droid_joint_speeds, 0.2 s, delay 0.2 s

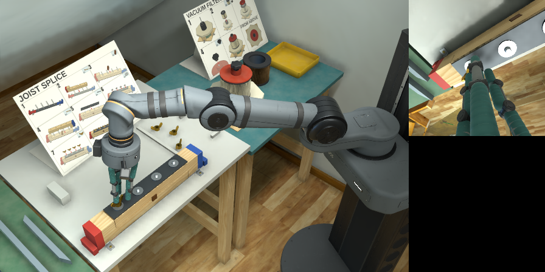R joints 10 7 71 23 -22 94 9, 756 -159 117, 15 6 -99, -80 -58 -16, 25. Torso joints 710. Base. Camera 820 678 1107, -26 -68 -69, -93 36 -1

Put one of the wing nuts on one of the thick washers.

[-0.10, 0.33, -0.25, 0.42, 0.09, -0.13, -0.33, 0.80, -0.006, 0.000, 0.000, 0.00]
